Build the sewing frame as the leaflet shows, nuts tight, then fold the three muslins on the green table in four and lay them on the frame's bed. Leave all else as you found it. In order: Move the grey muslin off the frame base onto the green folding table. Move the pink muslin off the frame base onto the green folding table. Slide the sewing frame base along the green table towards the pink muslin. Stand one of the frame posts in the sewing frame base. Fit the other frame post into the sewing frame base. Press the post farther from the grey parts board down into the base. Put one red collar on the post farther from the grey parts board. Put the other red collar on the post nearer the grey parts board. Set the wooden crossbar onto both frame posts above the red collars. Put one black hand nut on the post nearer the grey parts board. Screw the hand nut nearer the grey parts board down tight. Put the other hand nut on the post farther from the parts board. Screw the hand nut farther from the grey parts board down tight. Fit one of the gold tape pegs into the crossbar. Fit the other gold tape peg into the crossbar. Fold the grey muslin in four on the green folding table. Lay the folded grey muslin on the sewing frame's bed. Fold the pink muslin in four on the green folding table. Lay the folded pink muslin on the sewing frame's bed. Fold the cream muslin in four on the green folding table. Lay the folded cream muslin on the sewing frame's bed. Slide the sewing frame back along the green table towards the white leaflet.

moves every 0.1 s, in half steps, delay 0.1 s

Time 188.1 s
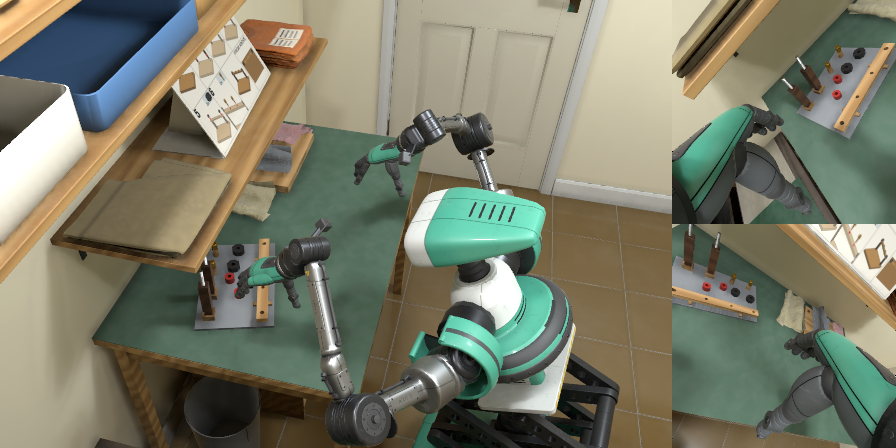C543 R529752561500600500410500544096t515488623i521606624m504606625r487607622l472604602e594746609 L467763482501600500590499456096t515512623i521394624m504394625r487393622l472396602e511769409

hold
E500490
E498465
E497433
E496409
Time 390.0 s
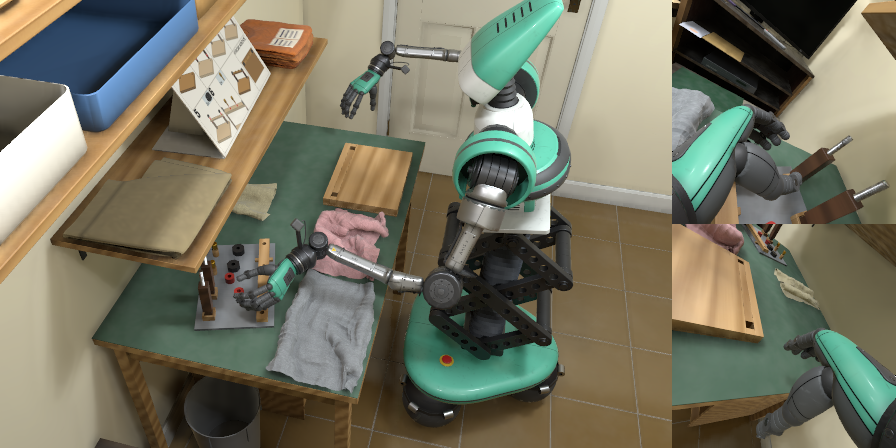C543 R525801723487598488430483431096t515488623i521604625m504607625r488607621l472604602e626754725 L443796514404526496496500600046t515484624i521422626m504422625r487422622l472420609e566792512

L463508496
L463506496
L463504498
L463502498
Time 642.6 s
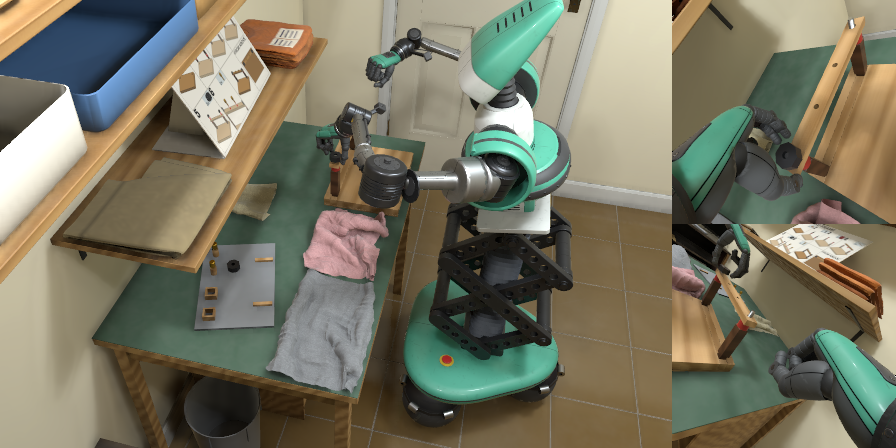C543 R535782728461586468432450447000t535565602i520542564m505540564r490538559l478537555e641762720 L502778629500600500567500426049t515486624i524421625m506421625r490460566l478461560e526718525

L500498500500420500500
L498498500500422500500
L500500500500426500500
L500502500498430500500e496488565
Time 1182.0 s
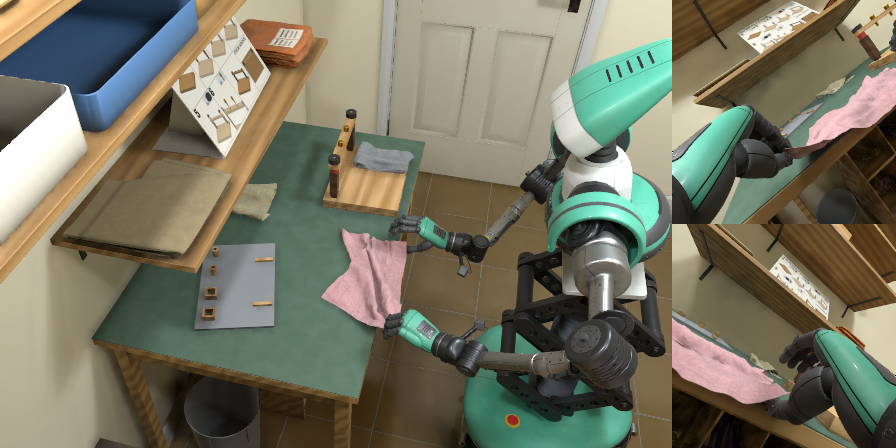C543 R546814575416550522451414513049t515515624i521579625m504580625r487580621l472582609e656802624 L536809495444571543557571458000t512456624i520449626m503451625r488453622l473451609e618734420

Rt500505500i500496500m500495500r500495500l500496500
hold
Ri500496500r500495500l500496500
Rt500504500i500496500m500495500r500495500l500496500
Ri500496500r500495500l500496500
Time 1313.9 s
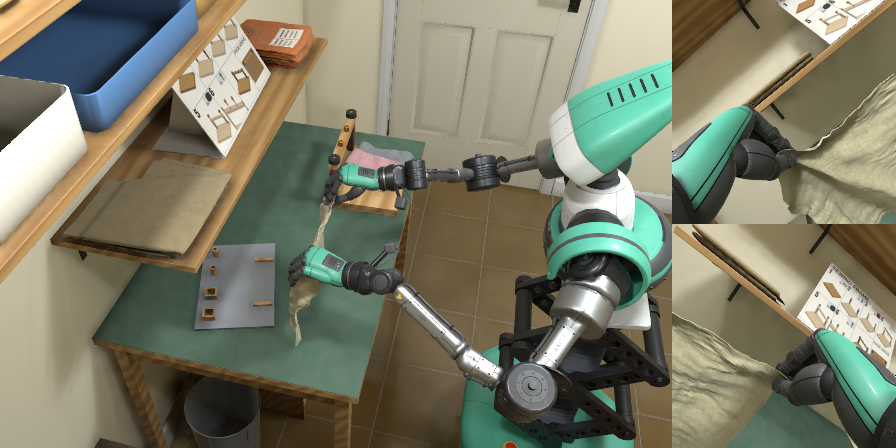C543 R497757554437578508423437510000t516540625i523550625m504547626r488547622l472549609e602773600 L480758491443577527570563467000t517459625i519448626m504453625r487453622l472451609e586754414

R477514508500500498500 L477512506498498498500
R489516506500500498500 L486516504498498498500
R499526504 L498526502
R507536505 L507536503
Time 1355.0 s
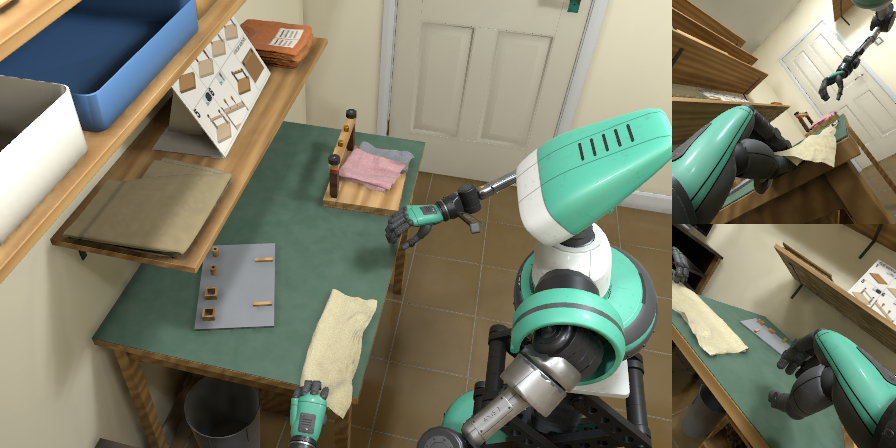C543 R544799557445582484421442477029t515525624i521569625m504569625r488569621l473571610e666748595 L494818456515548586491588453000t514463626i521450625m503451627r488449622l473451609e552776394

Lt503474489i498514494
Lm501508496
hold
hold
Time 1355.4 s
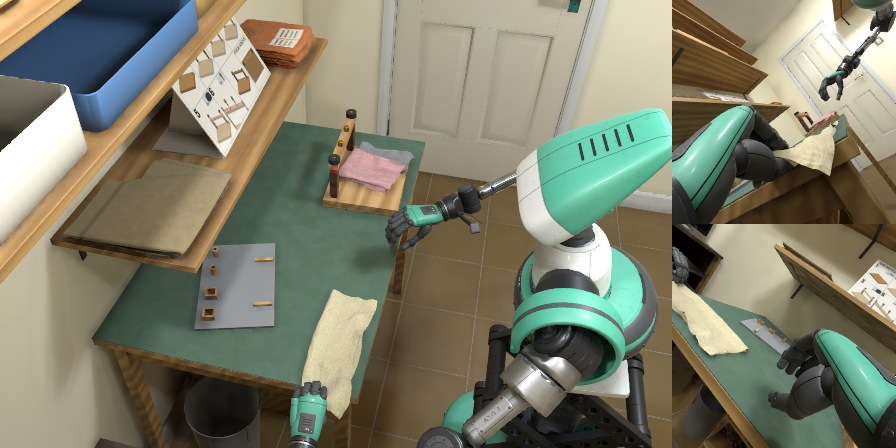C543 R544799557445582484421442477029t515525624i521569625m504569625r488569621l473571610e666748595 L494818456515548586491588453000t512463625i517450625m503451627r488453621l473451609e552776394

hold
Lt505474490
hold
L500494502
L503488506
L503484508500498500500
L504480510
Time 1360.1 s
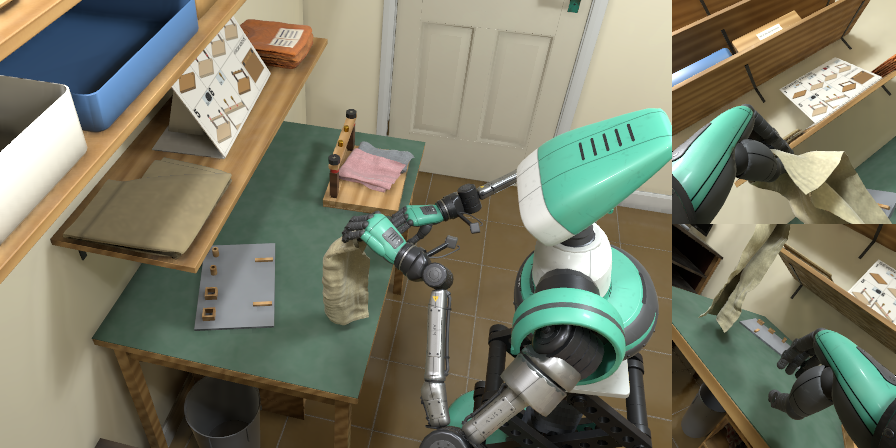C543 R544799557445582484421442477029t515525624i521569625m504569625r488569621l473571610e666748595 L511735502435555552544583466000t512463625i517450625m504451626r488453621l473451609e552778396

L498486474492474491500
L498488476494474491500
L498490476494474489500
L498490476496474488500
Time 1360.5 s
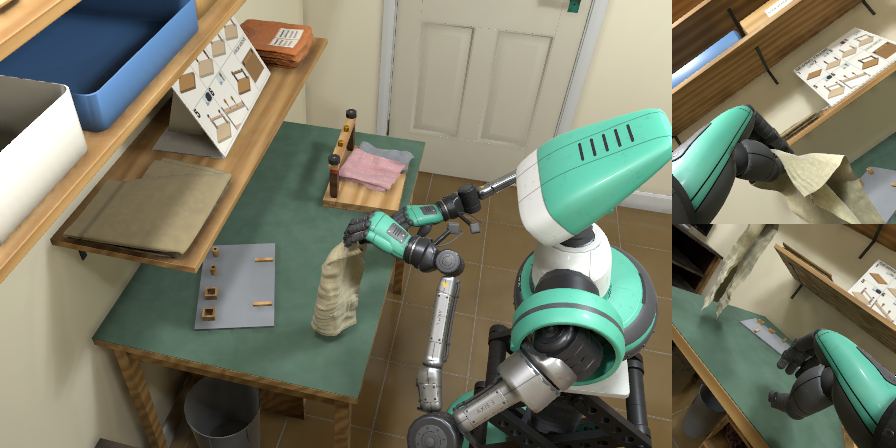C543 R544799557445582484421442477029t515525624i521569625m504569625r488569621l473571610e666748595 L510733496431562537555579471000t513463625i517450625m504451626r488453621l473451609e547776403

L496494478496474490500
L494496479496476490500
L495496481497480492500
L495496481497482492500
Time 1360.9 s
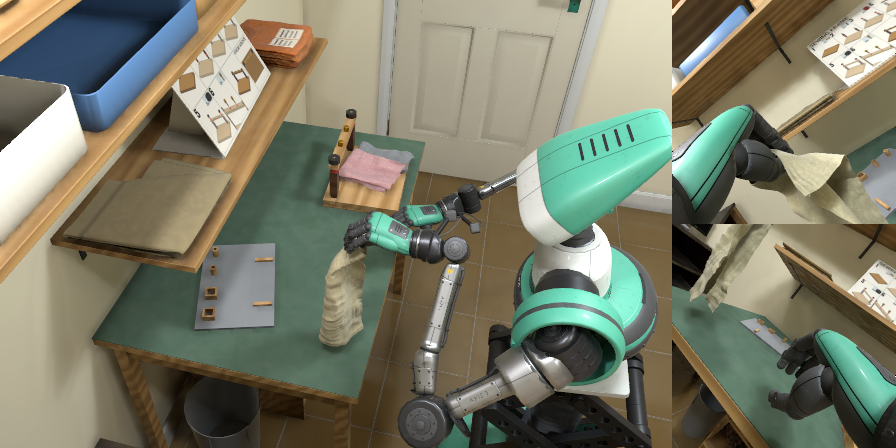C543 R544799557445582484421442477029t515525624i521569625m504569625r488569621l473571610e666748595 L509732491431568523565573479000t513463625i517450625m504451626r488453621l473451609e543773410

L497496484497484494500
L498496486497488494500
L498498490499490496500
L498500490499492496500
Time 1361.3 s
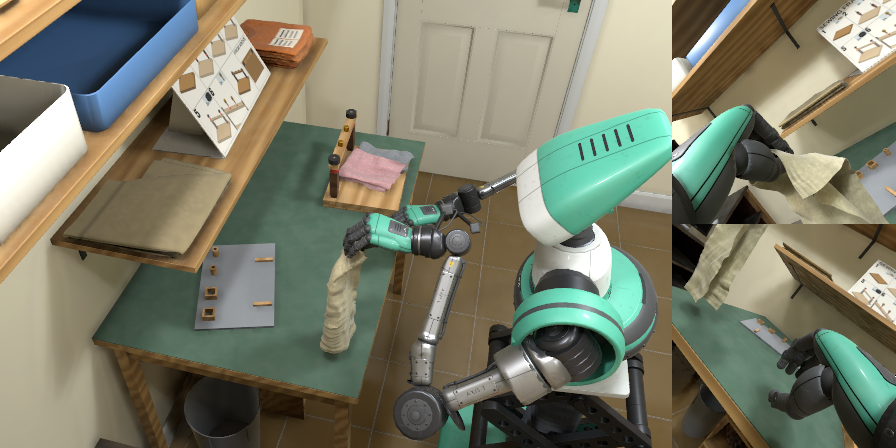C543 R544799557445582484421442477029t515525624i521569625m504569625r488569621l473571610e666748595 L509732488432571515570570485000t513463625i517450625m504451626r488453621l473451609e541771414

hold
hold
L500498500
hold
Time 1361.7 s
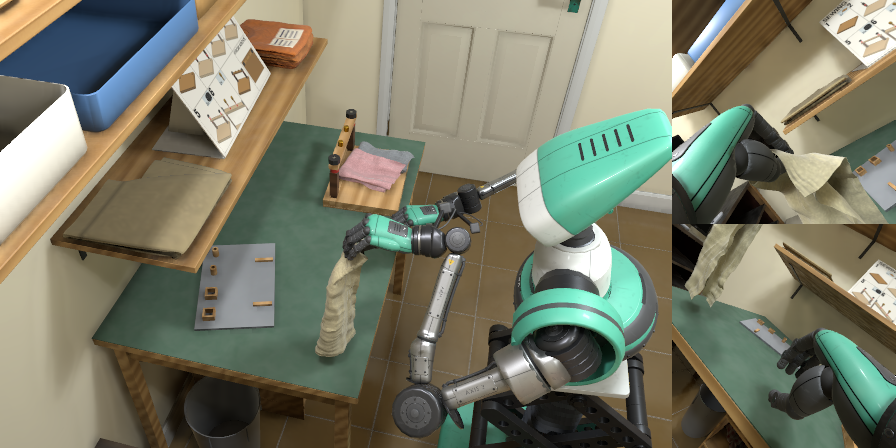C543 R544799557445582484421442477029t515525624i521569625m504569625r488569621l473571610e666748595 L509732487432572513571569486000t513463625i517450625m504452626r488453621l473451609e541771415

hold
hold
hold
hold
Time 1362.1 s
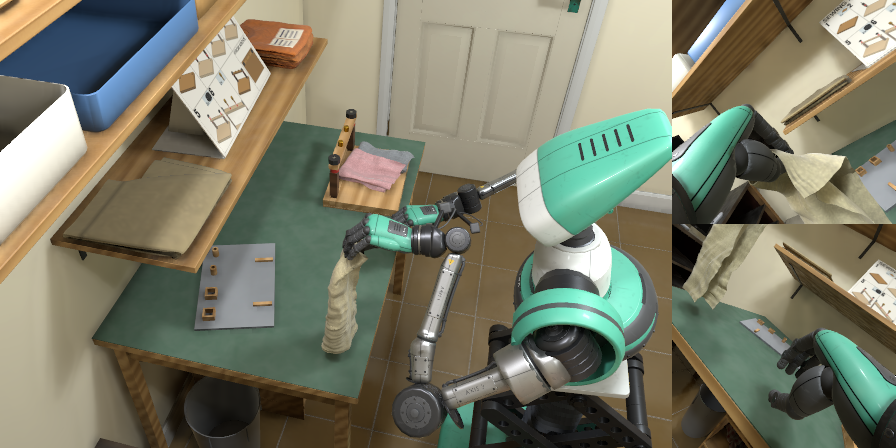C543 R544799557445582484421442477029t515525624i521569625m504569625r488569621l473571610e666748595 L509732487432572513571569486000t513463625i517450625m504452626r488453621l473451609e541771415

hold
hold
hold
hold
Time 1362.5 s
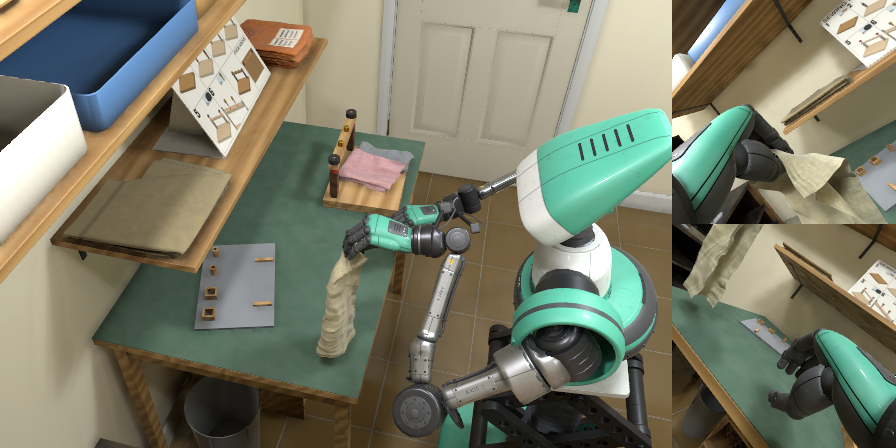C543 R544799557445582484421442477029t515525624i521569625m504569625r488569621l473571610e666748595 L509732487432572513571569486000t513463625i517450625m504452626r488453621l473451609e541771415

hold
hold
hold
hold
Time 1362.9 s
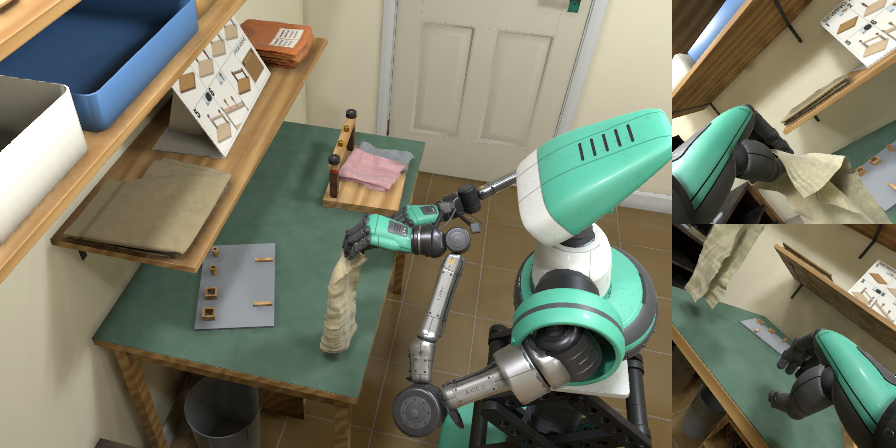C543 R544799557445582484421442477029t515525624i521569625m504569625r488569621l473571610e666748595 L509732487432572513571569486000t513463625i517450625m504452626r488453621l473451609e541771415

hold
hold
hold
hold
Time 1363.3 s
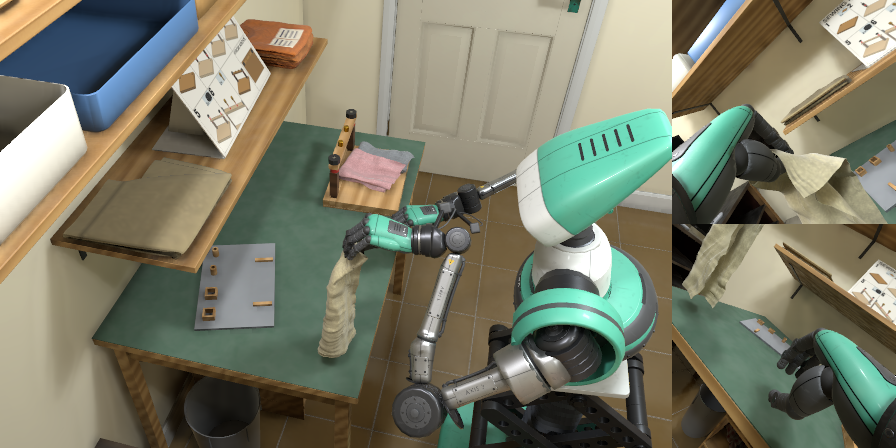C543 R544799557445582484421442477029t515525624i521569625m504569625r488569621l473571610e666748595 L509732487432572513571569486000t513463625i517450625m504452626r488453621l473451609e541771415

hold
hold
hold
hold
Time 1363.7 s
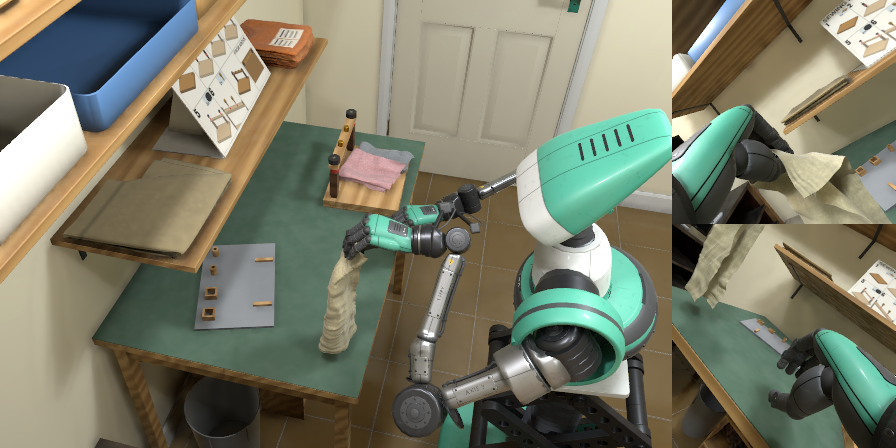C543 R544799557445582484421442477029t515525624i521569625m504569625r488569621l473571610e666748595 L509732487432572513571569486000t513463625i517450625m504452626r488453621l473451609e541771415

hold
hold
hold
hold
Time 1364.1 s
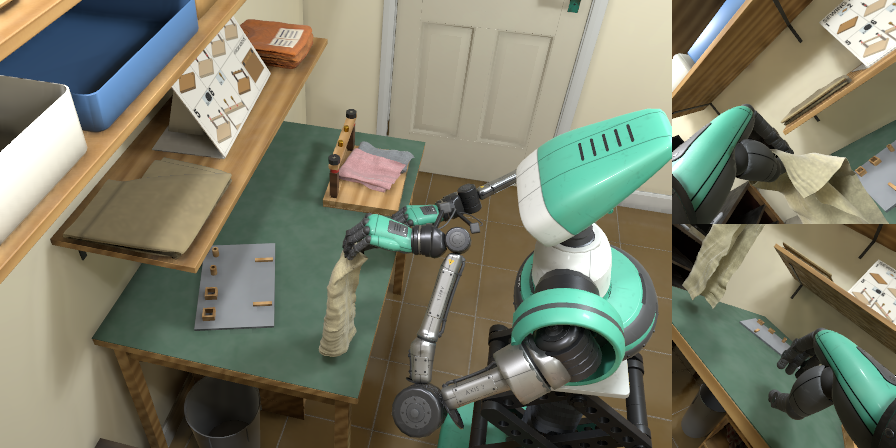C543 R544799557445582484421442477029t515525624i521569625m504569625r488569621l473571610e666748595 L509732487432572513571569486000t513463625i517450625m504452626r488453621l473451609e541771415

hold
hold
hold
hold
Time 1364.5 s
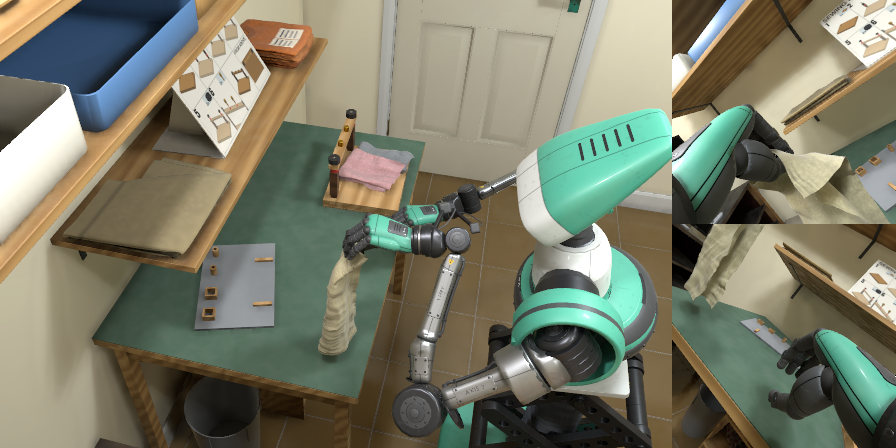C543 R544799557445582484421442477029t515525624i521569625m504569625r488569621l473571610e666748595 L509732487432572513571569486000t513463625i517450625m504452626r488453621l473451609e541771415

hold
hold
hold
hold
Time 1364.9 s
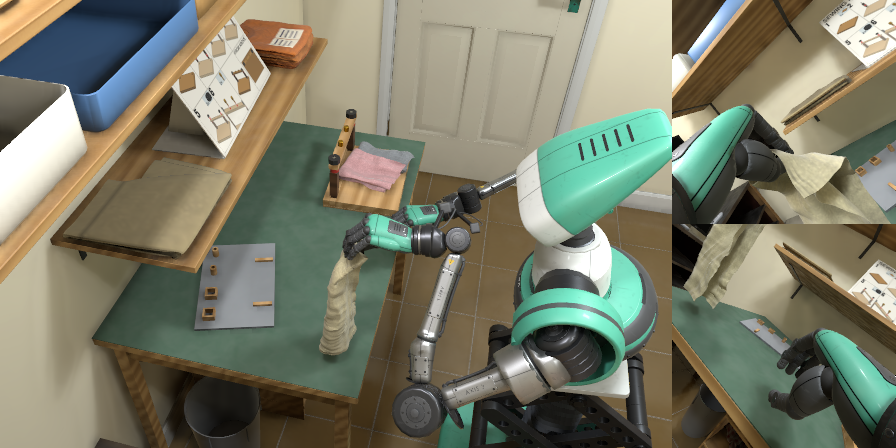C543 R544799557445582484421442477029t515525624i521569625m504569625r488569621l473571610e666748595 L509732487432572513571569486000t513463625i517450625m504452626r488453621l473451609e541771415

hold
hold
hold
hold
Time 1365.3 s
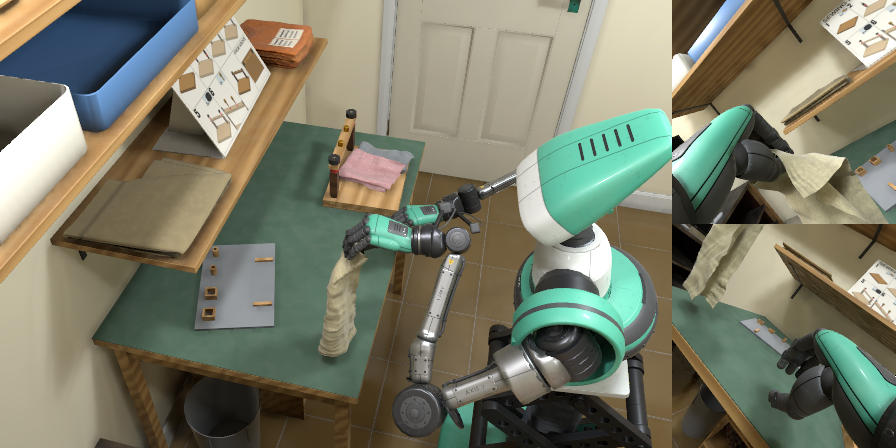C543 R544799557445582484421442477029t515525624i521569625m504569625r488569621l473571610e666748595 L509732487432572513571569486000t513463625i517450625m504452626r488453621l473451609e541771415

hold
hold
hold
hold
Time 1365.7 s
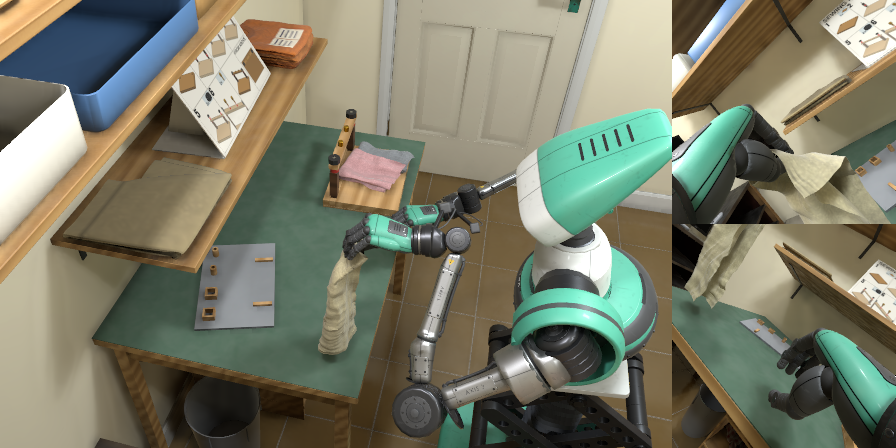C543 R544799557445582484421442477029t515525624i521569625m504569625r488569621l473571610e666748595 L509732487432572513571569486000t513463625i517450625m504452626r488453621l473451609e541771415

hold
hold
hold
hold
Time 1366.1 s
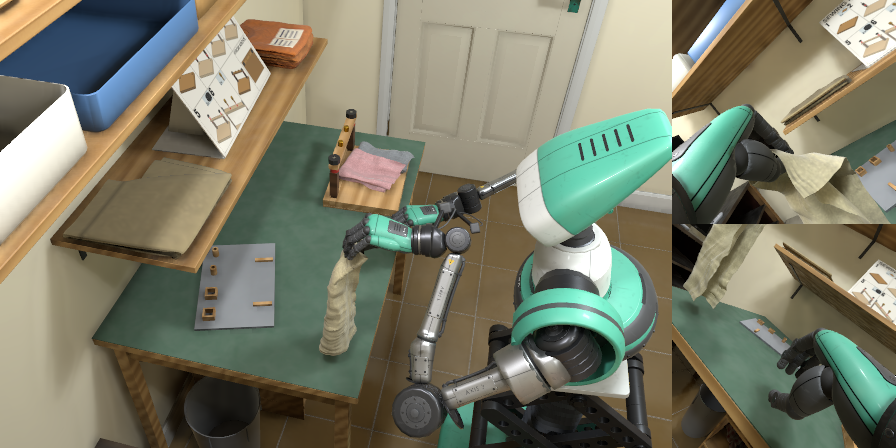C543 R544799557445582484421442477029t515525624i521569625m504569625r488569621l473571610e666748595 L509732487432572513571569486000t513463625i517450625m504452626r488453621l473451609e541771415

hold
hold
B500499500
B499496500
B498491500
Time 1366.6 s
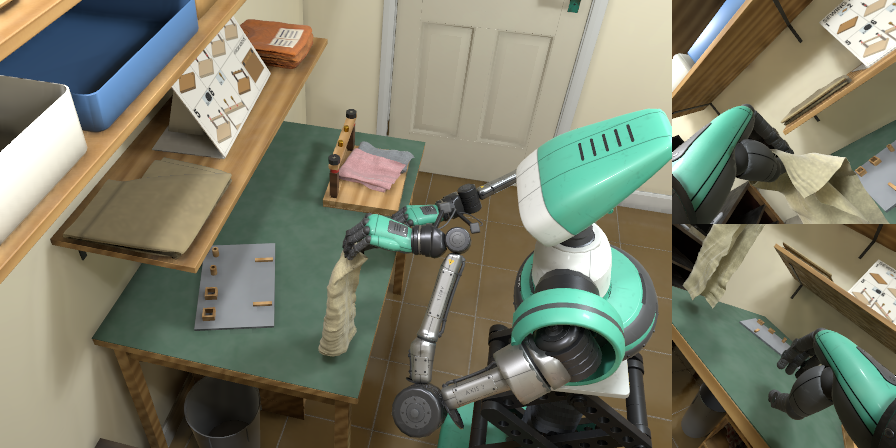C543 R544799557445582484421442477029t515525624i521569625m504569625r488569621l473571610e666748595 L509732487432572513571569486000t513463625i517450625m504452626r488453621l473451609e541771415

B498486500
B497481500
B496476500
B495471500
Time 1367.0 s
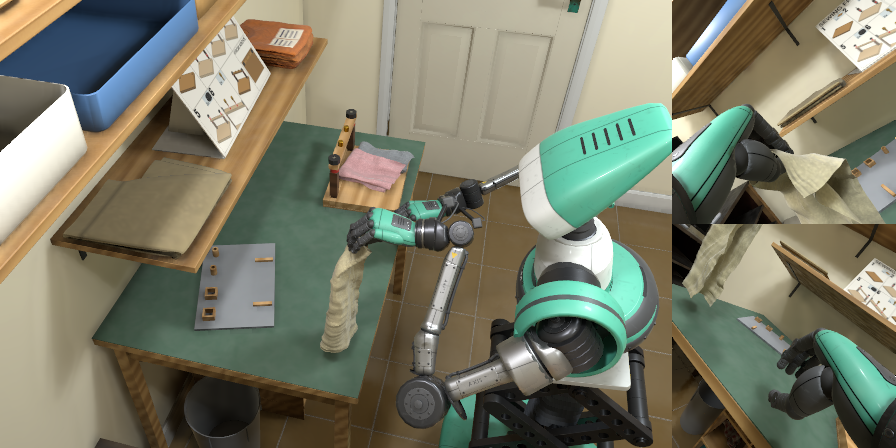C543 R547799563445582484421443477029t515525624i521569625m504569625r488569621l473571610e668748600 L511732493432572514571569486000t513463625i517450625m504452626r488453621l473451609e543771420

B495467500
B494463500
B493460500
B493456500
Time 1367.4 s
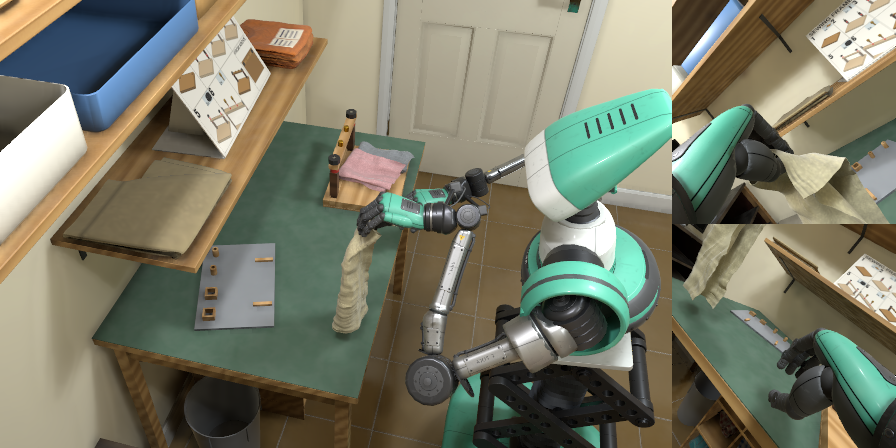C543 R553799576445582484421443477029t515525624i521569625m504569625r488569621l473571610e674748612 L517732506432572514571569486000t513463625i517450625m504452626r488453621l473451609e549771432

B492453500
B492450500
B491447500
B491445500
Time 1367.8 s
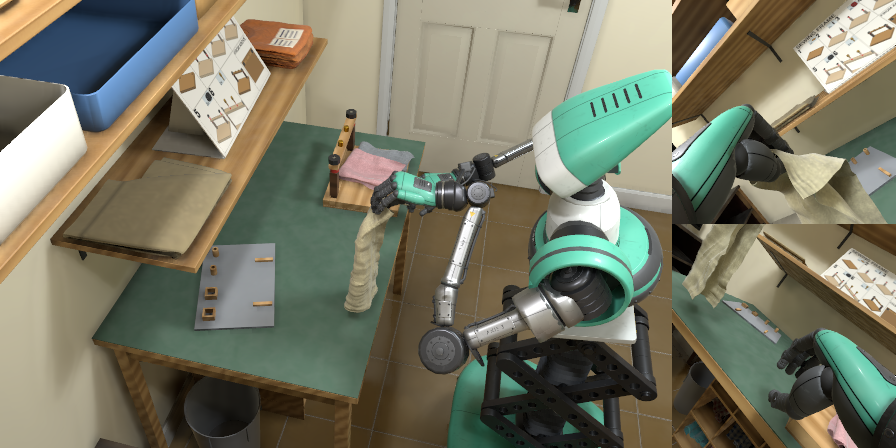C543 R561799594445582484421442477029t515525624i521569625m504569625r488569621l473571610e682748630 L526732524432572513571569486000t513463625i517450625m504452626r488453621l473451609e557771450

B490443501
B490442500
B490441500
B490440500
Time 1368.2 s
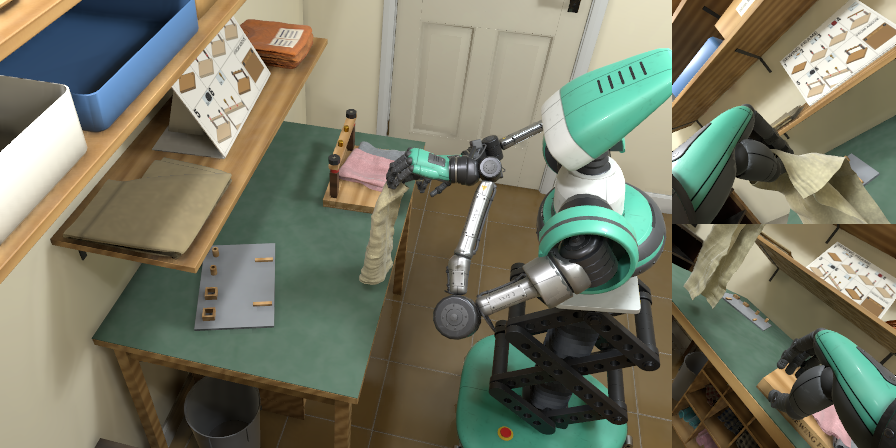C543 R571799616445582484421442477029t515525624i521569625m504569625r488569621l473571610e691748652 L536732546432572513571569486000t513463625i517450625m504452626r488453621l473451609e567771471

B490440501
B490440500
B490441500
B491442500
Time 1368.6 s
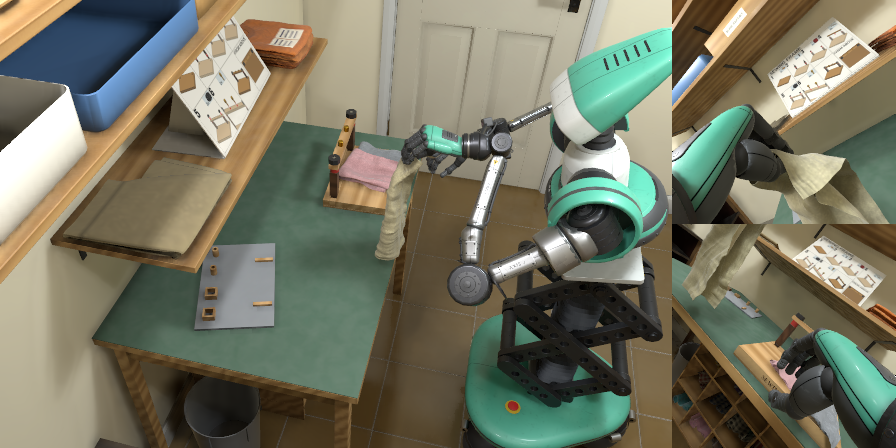C543 R582799639445582484421442477029t515525624i521569625m504569625r488569621l473571610e702748674 L546732569432572513571569486000t513463625i517450625m504452626r488453621l473451609e577771494

B491444500
B491446500
B491449500
B492451500
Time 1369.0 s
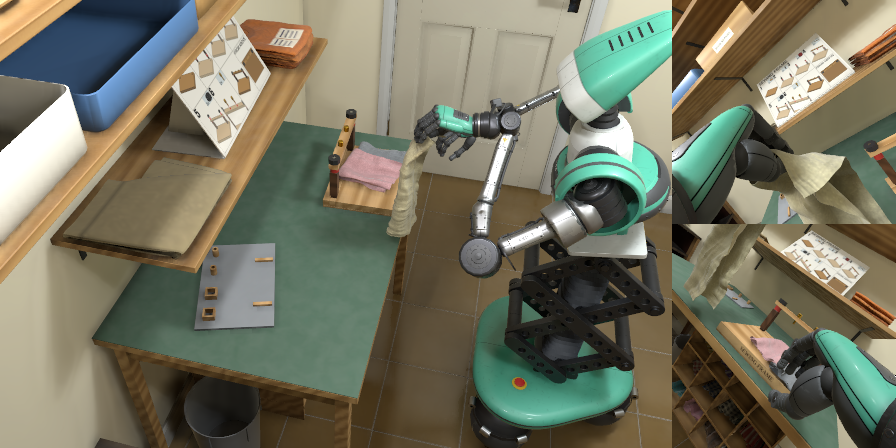C543 R591799660445582484421442477029t515525624i521569625m504569625r488569621l473571610e712748696 L556732590432572513571569486000t513463625i517450625m504452626r488453621l473451609e587771516

B492454500
B493457500
B493461500
B494465500
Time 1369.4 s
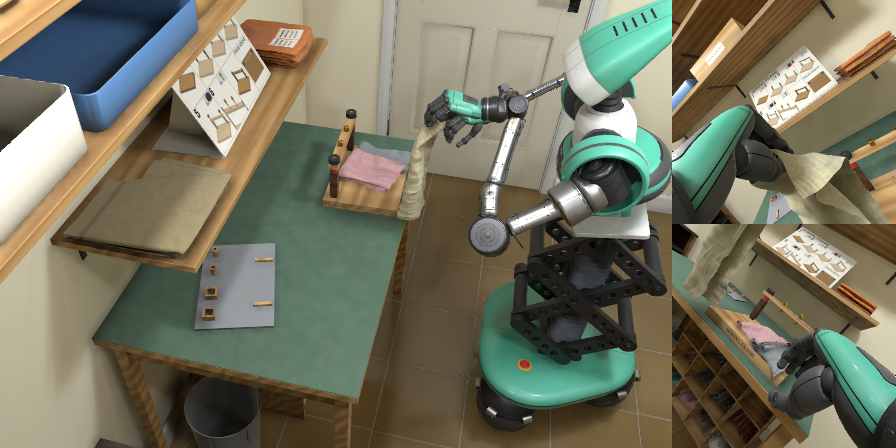C543 R599799677445582484422442477029t515525624i521569625m504569625r488569621l473571610e720748714 L564732607432572513571569486000t513463625i517450625m504452626r488453621l473451609e596771533

B495469500
B496473500
B496478500
B497483500
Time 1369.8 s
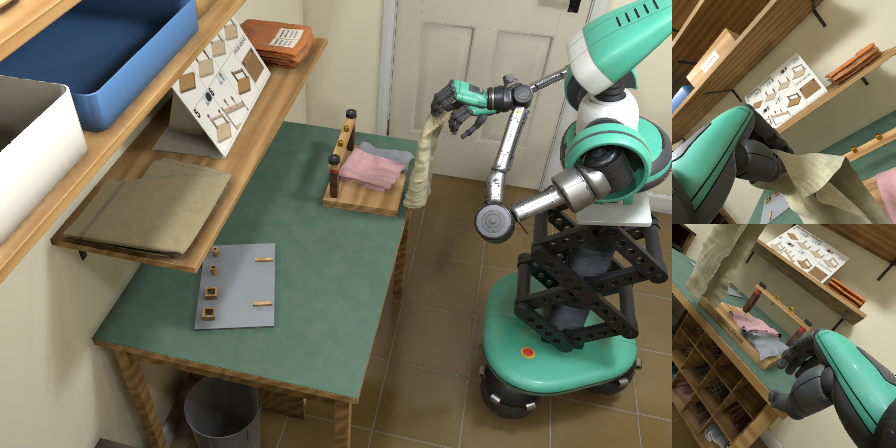C543 R604799689445582484422442477029t515525624i521569625m504569625r488569621l473571610e726748726 L569732619432572513571569486000t513463625i517450625m504452626r488453621l473451609e601771546

B498488500
B499493500
hold
hold
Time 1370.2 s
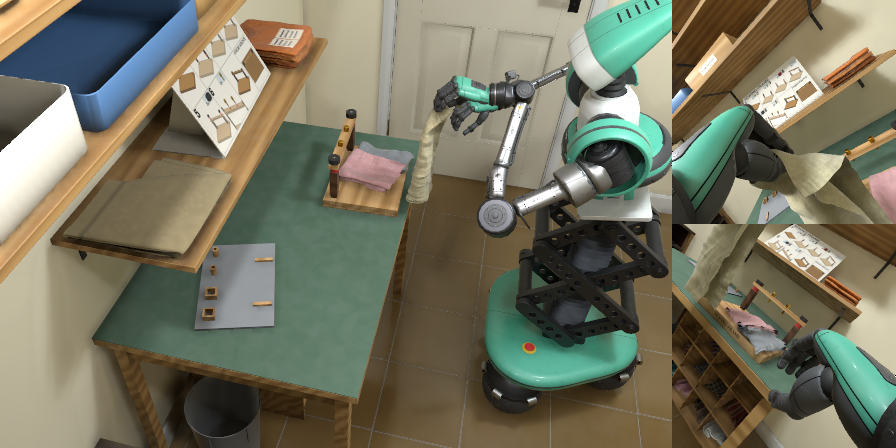C543 R606799693445582484422442477029t515525624i521569625m504569625r488569621l473571610e728748731 L571732623432572513571569486000t513463625i517450625m504452626r488453621l473451609e603771551

hold
hold
hold
hold
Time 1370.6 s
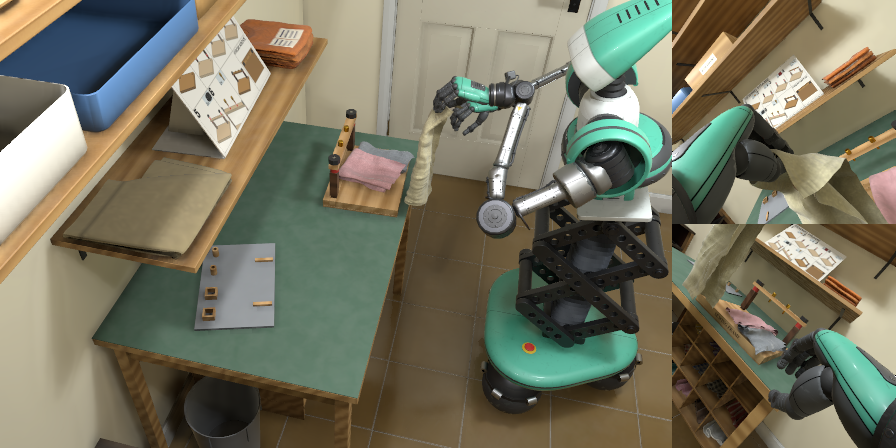C543 R606799693445582484421442477029t515525624i521569625m504569625r488569621l473571610e728748731 L571732622432572513571569486000t513463625i517450625m504452626r488453621l473451609e603771551

hold
hold
hold
hold
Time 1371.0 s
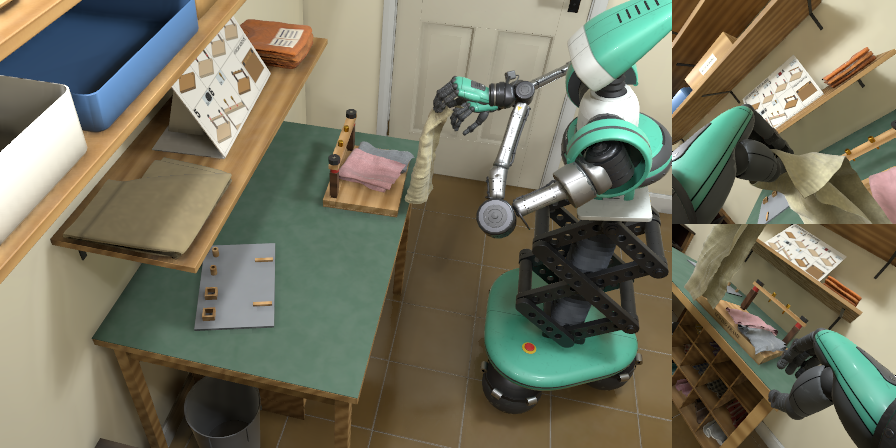C543 R606799693445582484421442477029t515525624i521569625m504569625r488569621l473571610e728748731 L571732622432572513571569486000t513463625i517450625m504452626r488453621l473451609e603771551

hold
hold
hold
hold
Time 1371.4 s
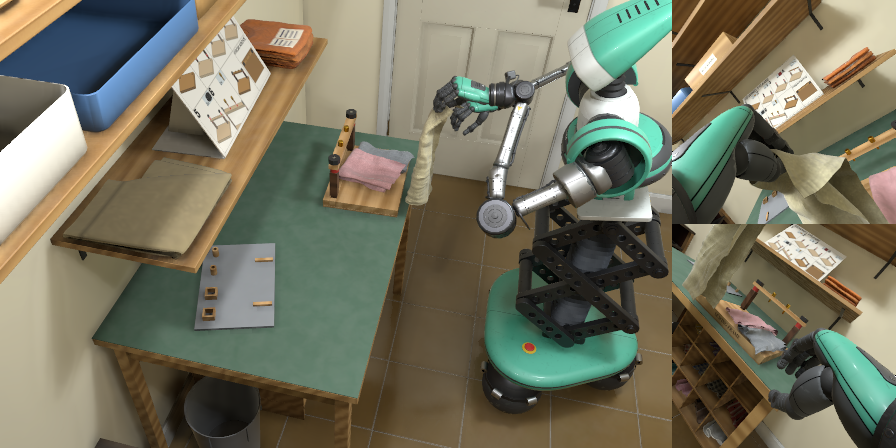C543 R606799693445582484421442477029t515525624i521569625m504569625r488569621l473571610e728748731 L571732622432572513571569486000t513463625i517450625m504452626r488453621l473451609e603771551

hold
hold
hold
hold
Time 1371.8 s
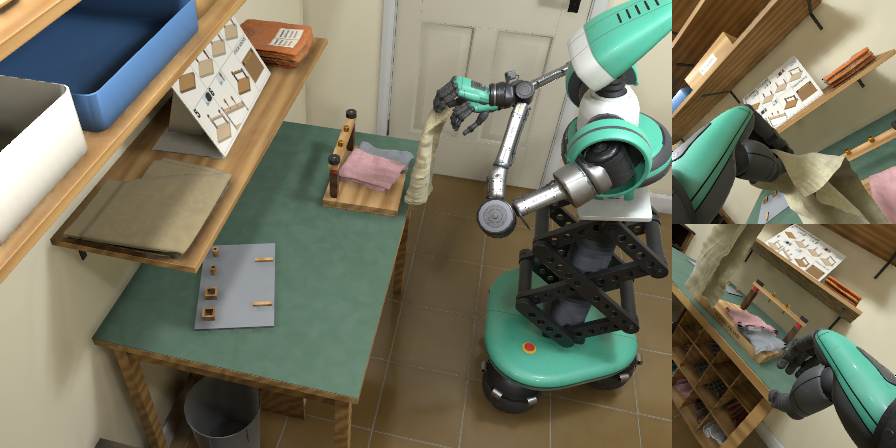C543 R606799693445582484421442477029t515525624i521569625m504569625r488569621l473571610e728748731 L571732622432572513571569486000t513463625i517450625m504452626r488453621l473451609e603771551

hold
hold
hold
hold
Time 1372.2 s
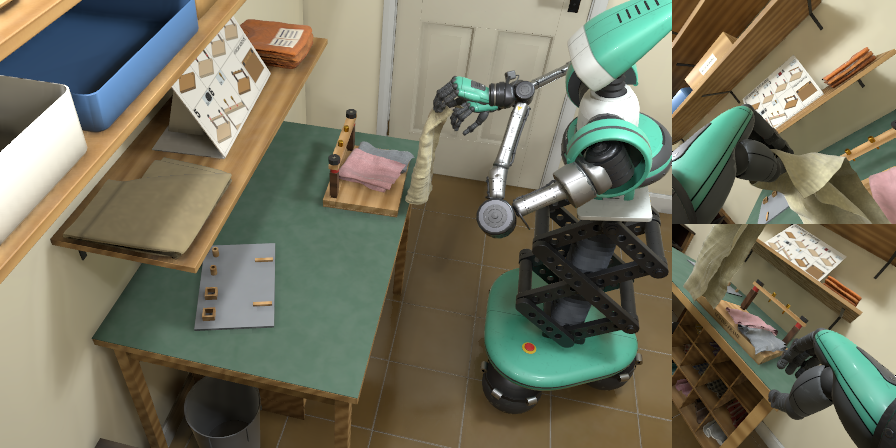C543 R606799693445582484421442477029t515525624i521569625m504569625r488569621l473571610e728748731 L571732622432572513571569486000t513463625i517450625m504452626r488453621l473451609e603771551

hold
hold
hold
hold
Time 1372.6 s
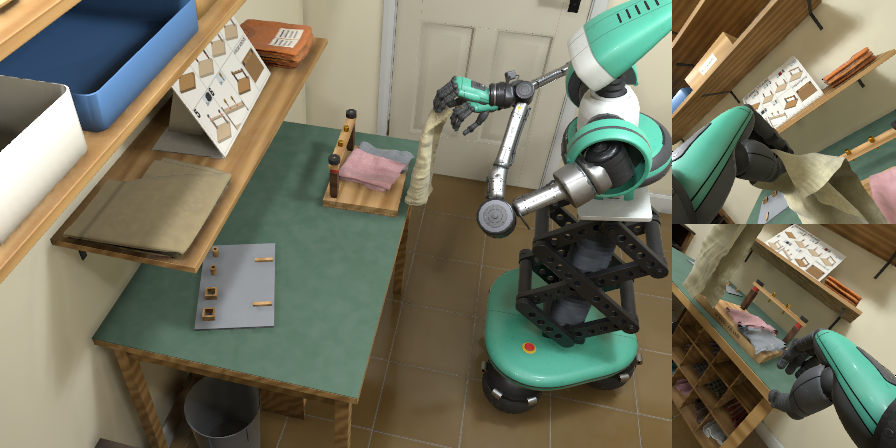C543 R606799693445582484421442477029t515525624i521569625m504569625r488569621l473571610e728748731 L571732622432572513571569486000t513463625i517450625m504452626r488453621l473451609e603771551

hold
hold
hold
hold
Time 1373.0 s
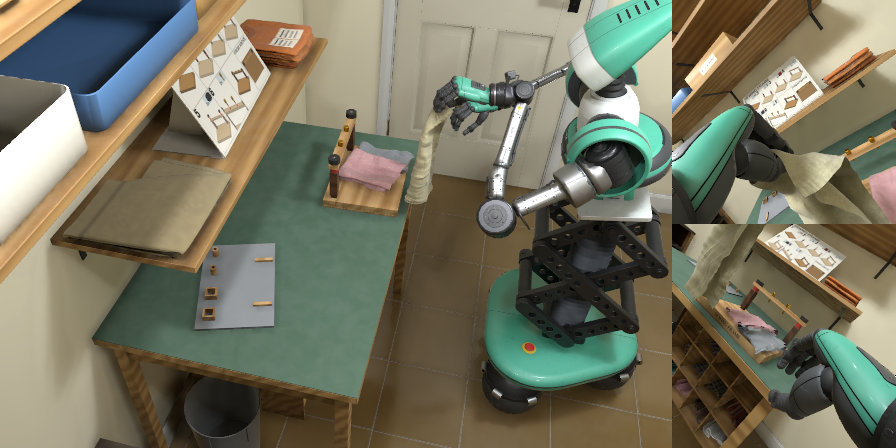C543 R606799693445582484421442477029t515525624i521569625m504569625r488569621l473571610e728748731 L571732622432572513571569486000t513463625i517450625m504452626r488453621l473451609e603771551

hold
hold
hold
hold
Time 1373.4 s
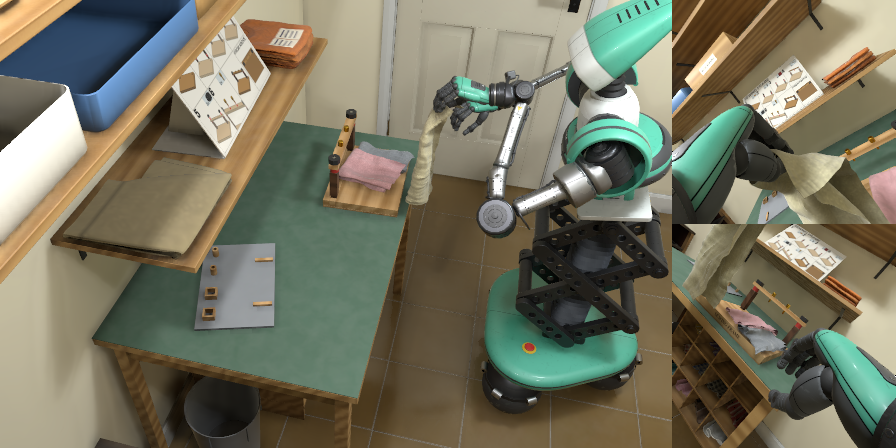C543 R606799693445582484421442477029t515525624i521569625m504569625r488569621l473571610e728748731 L571732622432572513571569486000t513463625i517450625m504452626r488453621l473451609e603771551

hold
L500504500500498500500
L500510498500494500500
L498518498500490500500
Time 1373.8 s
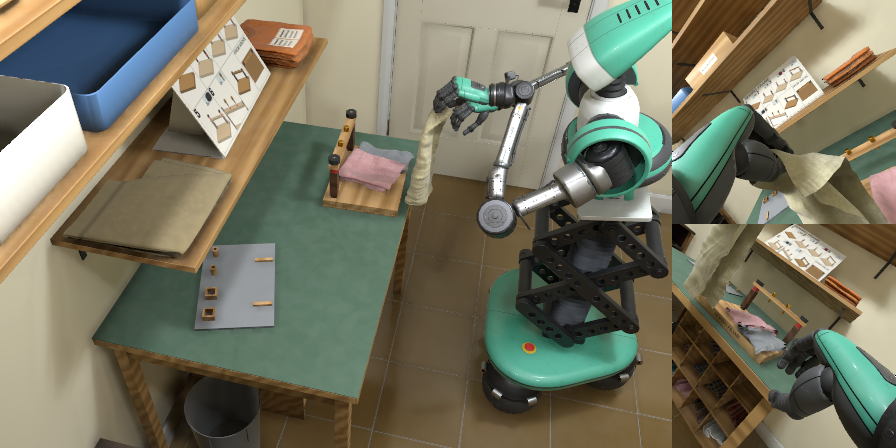C543 R606799693445582484421442477029t515525624i521569625m504569625r488569621l473571610e728748731 L571732622432572513571569487000t513463625i517450625m504452626r488453621l473451609e603771551

L496524499500486500500
L494526499500484500500
L492526499500482500500
L490526500500482500500
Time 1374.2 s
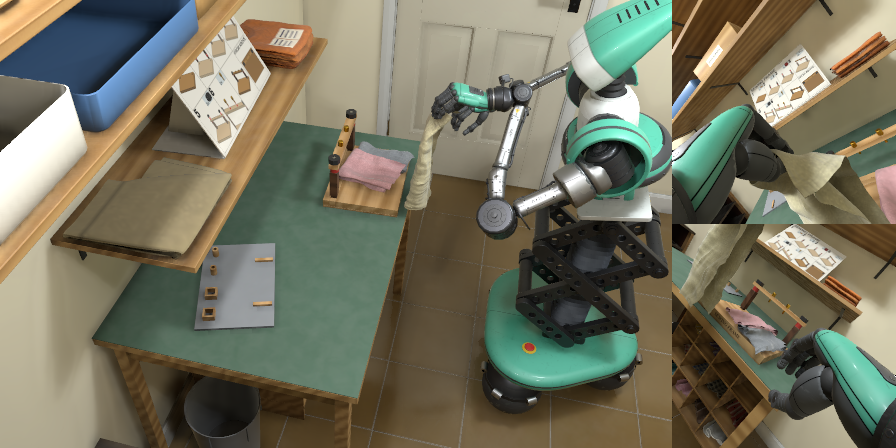C543 R606799693445582484421442477029t515525624i521569625m504569625r488569621l473571610e728748731 L570737622431572506572570494000t513463625i517450625m504452626r488453621l473451609e604772552

L484522503500482500500
L478518504500482500500
L472514505500484500500
L471510507500488500500
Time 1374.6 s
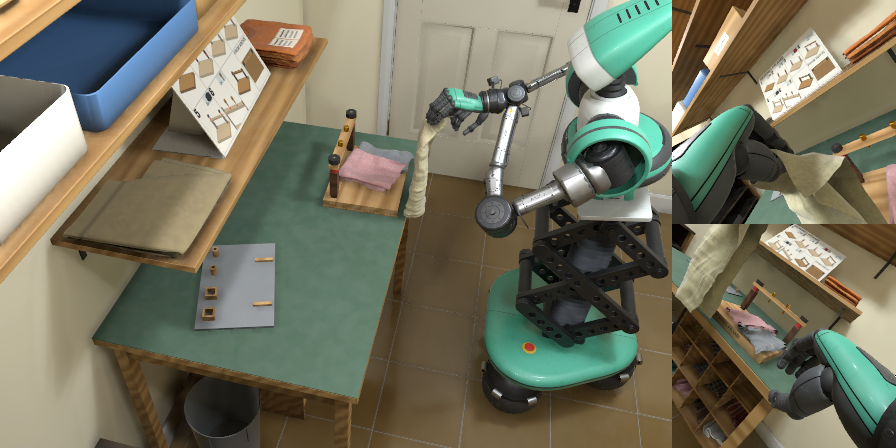C543 R606799693445582484421442477029t515525624i521569625m504569625r488569621l473571610e728748731 L566742622431572497572570503000t513463625i517450625m504452626r488453621l473451609e604773554

L469504507500492500500
L469500507e495492505
L471498509500498500500e494490501
L471500509
